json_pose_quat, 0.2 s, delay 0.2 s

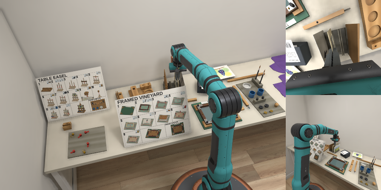R 716 43 919, 1 0 -100, 15 99 0, 1. Base. Camera -475 451 2008, 70 -10 -70, -20 -98 -6
{"arm": {"position": [0.716, 0.043, 0.919], "rotation": [0.003, 0.073, 0.997, 0.000], "gripper": 0.001}, "base": [0.000, 0.000, 0.000]}

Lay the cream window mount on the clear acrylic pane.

{"arm": {"position": [0.712, 0.043, 1.035], "rotation": [0.004, 0.069, 0.998, 0.004], "gripper": 0.000}}
